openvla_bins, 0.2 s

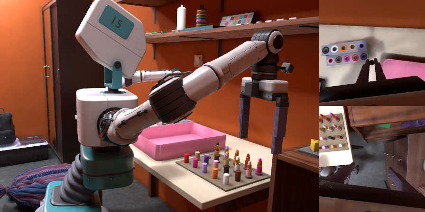R 266 94 749, -2 98 17, 30 17 -94, 128. L 158 46 1709, 23 89 39, 69 13 -71, 18. Base. Camera 463, 2 -98 -17

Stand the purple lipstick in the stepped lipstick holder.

128 128 128 128 128 128 255 123 141 160 128 129 128 0 128 128 128
